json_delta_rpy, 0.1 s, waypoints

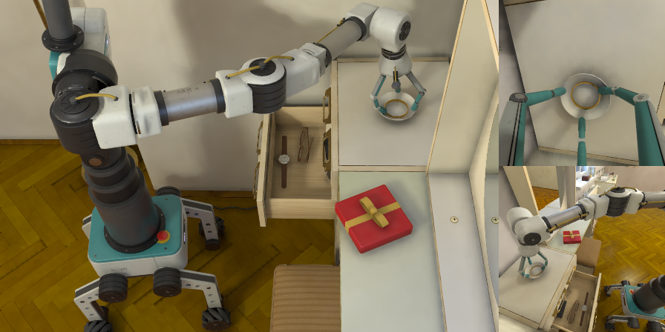R 817 69 304, 17 6 -98, -76 64 -9, 75, tips 0 -44 199, 38 22 199, -38 22 199. Camera 437 -1070 1566, -3 61 -79, 99 -7 -9

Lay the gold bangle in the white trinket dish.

{"arm": {"position": {"x": -4.3, "y": -5.3, "z": 29.8}, "rotation": {"roll": -1.3, "pitch": -3.0, "yaw": 4.0}, "grip": 0.59, "thumb": {"thumb_x": 0.0, "thumb_y": -15.0, "thumb_z": 0.0}, "index": {"index_x": 15.0, "index_y": 9.0, "index_z": 0.0}, "middle": {"middle_x": -13.0, "middle_y": 8.0, "middle_z": 0.0}}}
